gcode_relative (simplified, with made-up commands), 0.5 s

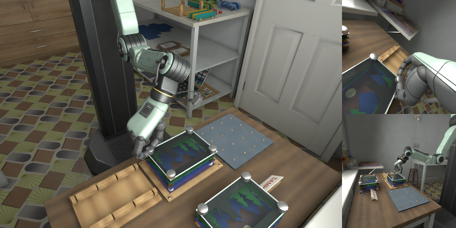R 628 -170 790, 0 0 -100, 18 -98 0, 8, tips 17 37 129, 28 74 131, 8 54 83, -13 51 74. Base. Camera 1057 -388 1304, -65 45 -61, 57 83 1

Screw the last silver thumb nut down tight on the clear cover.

G91 G1 X0.0 Y0.0 Z0.0 A0.0 B0.0 C0.0 S12.8
M100 (thumb) 1.5 -8.5 1.4
M100 (index) -3.0 9.9 1.6
